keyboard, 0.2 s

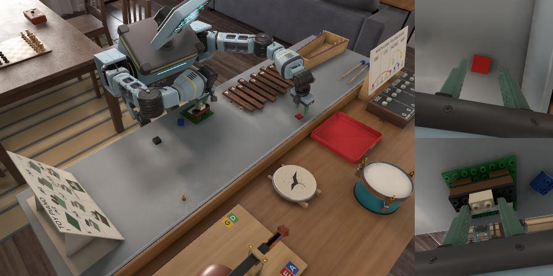R -33 959 1192, -17 97 19, -72 1 -70, 40. L 479 982 1184, 22 97 14, 54 0 -84, 47. Base. Camera 1039, 0 71 70, 100 0 0

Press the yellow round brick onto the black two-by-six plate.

R> a1 r22 s11 q2
